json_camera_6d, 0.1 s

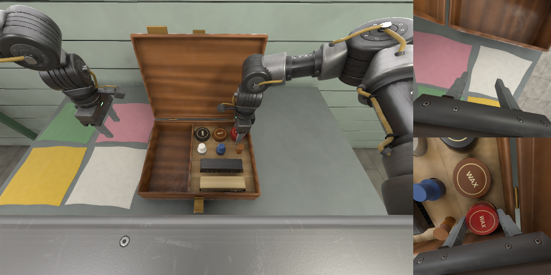R 134 -20 670, 0 54 84, 1 -84 54, 64. L -324 -38 535, 0 54 84, -1 84 -54, 58. Base. Head 0 57. Camera 633, 0 -54 -84
{"right": {"position": [0.134, -0.020, 0.670], "rotation": [-1.000, -0.007, 0.001, 0.007, -0.841, 0.541], "gripper": 0.064}, "left": {"position": [-0.324, -0.038, 0.535], "rotation": [1.000, 0.008, -0.003, -0.009, 0.842, -0.540], "gripper": 0.058}, "base": [0.000, 0.000, 0.000], "head": [0.001, 0.999]}

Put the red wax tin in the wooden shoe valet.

{"right": {"position": [0.134, -0.017, 0.675], "rotation": [-1.000, -0.007, 0.002, 0.007, -0.842, 0.540], "gripper": 0.054}, "left": {"position": [-0.324, -0.038, 0.535], "rotation": [1.000, 0.008, -0.003, -0.009, 0.842, -0.540], "gripper": 0.058}, "base": [0.000, 0.000, 0.000], "head": [0.001, 0.998]}
